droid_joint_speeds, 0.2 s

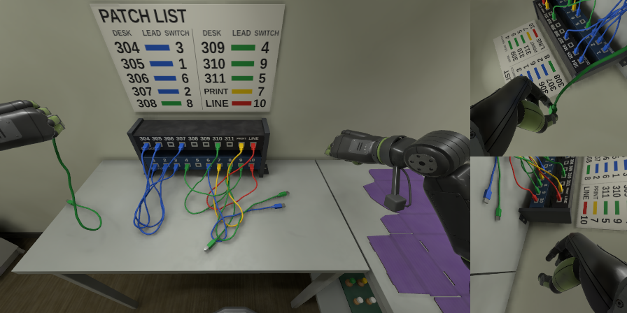R joints 27 52 -2 125 57 -78 -44, 492 -308 1007, 63 -33 -71, 46 89 0, 15, tips 15 26 124, 15 68 125, 6 43 75, -10 40 66, -21 39 60. L joints 40 119 -39 126 94 -6 -62, 452 422 1140, 87 39 -30, -41 91 1, 3, tips 15 -33 124, 16 -58 126, 7 -45 63, -10 -43 56, -22 -42 51. Torso joints 375. Base. Head 0 42. Camera 104 1 1351, 75 0 -66, 0 -100 0

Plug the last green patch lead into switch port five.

[-0.01, 0.00, 0.00, 0.00, -0.01, 0.01, 0.00, 0.84, 0.000, 0.000, 0.000, 0.000, 0.000, 0.000, 0.000, 0.000, 0.000, 0.000, 0.000, 0.000, 0.000, 0.000, 0.000, 0.04, -0.35, 0.06, 0.39, -1.41, -0.44, 1.48, 1.00, 0.000, 0.000, 0.000, 0.000, 0.000, 0.000, 0.000, 0.000, 0.000, 0.000, 0.000, 0.000, 0.000, 0.000, 0.000, 0.005, 0.000, 0.000, 0.00, 0.00, 0.00]
